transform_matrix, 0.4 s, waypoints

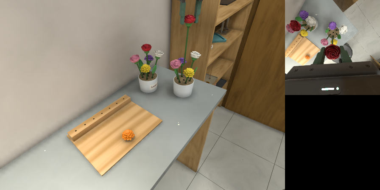R 678 58 345, 0 0 -100, -13 -99 0, 42. Camera 73 385 541, 76 -16 -63, -26 -96 -6
matrix: 0.992 -0.130 0.000 0.678 -0.130 -0.992 0.002 0.058 -0.001 -0.002 -1.000 0.345; gripper: 0.042

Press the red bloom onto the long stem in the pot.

matrix: 0.991 -0.131 0.002 0.678 -0.131 -0.991 -0.001 0.053 0.002 0.001 -1.000 0.275; gripper: 0.035
